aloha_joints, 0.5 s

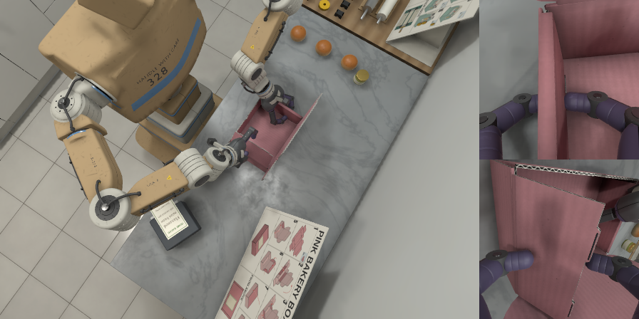R joints 102 34 -93 104 -53 10 74, 437 -66 112, 15 59 -79, -9 81 58, 47, tips 0 -32 130, 0 32 130. L joints 107 0 -123 106 -69 -33 -77, 483 118 11, 66 5 -75, -3 -99 -10, 5, tips 0 12 129, 0 -10 130. Torso joints 454. Base. Camera 533 -279 1068, -10 16 -98, 84 55 0
[1.868, 0.006, -2.145, 1.851, -1.198, -0.581, -1.352, 0.04, 0.000, 0.012, 0.129, 0.000, -0.010, 0.130, 1.772, 0.587, -1.618, 1.814, -0.918, 0.170, 1.289, 0.37, 0.000, -0.032, 0.130, 0.000, 0.032, 0.130, 0.454, 0.000, 0.000, 0.000]

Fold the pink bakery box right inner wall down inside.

[1.850, -0.012, -2.166, 1.850, -1.204, -0.626, -1.323, 0.00, 0.000, 0.006, 0.126, 0.000, 0.001, 0.124, 1.761, 0.845, -1.577, 1.878, -0.890, 0.284, 1.249, 0.28, 0.000, -0.028, 0.129, 0.000, 0.025, 0.130, 0.453, 0.000, 0.000, 0.000]
